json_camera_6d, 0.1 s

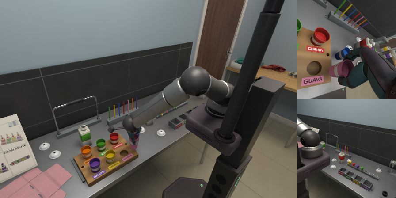R -84 225 979, 13 83 54, -14 -52 84, 45, tips 16 14 124, 24 74 126, 6 75 126, -10 41 58, -21 41 53. Base. Camera 828, 5 -85 -52
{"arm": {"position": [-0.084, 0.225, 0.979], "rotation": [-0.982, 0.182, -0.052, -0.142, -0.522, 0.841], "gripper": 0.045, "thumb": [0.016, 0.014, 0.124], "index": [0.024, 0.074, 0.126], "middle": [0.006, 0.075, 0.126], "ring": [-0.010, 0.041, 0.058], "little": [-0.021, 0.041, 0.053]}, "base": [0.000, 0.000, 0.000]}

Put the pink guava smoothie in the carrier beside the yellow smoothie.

{"arm": {"position": [-0.125, 0.232, 0.957], "rotation": [-0.963, 0.230, -0.142, -0.244, -0.513, 0.823], "gripper": 0.030, "thumb": [0.015, 0.022, 0.124], "index": [0.023, 0.071, 0.125], "middle": [0.006, 0.070, 0.125], "ring": [-0.010, 0.041, 0.058], "little": [-0.021, 0.040, 0.053]}, "base": [0.000, 0.000, 0.000]}
